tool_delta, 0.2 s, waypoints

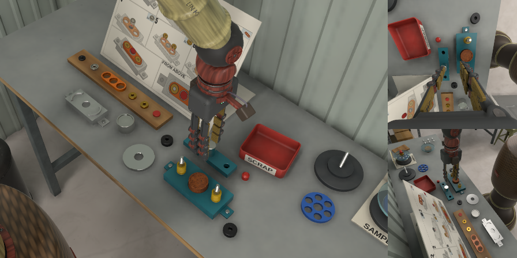R 62 757 589, 0 100 1, -67 1 -74, 42. Camera 867, 3 77 64, 100 -4 0

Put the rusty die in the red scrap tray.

R520540519499500500515
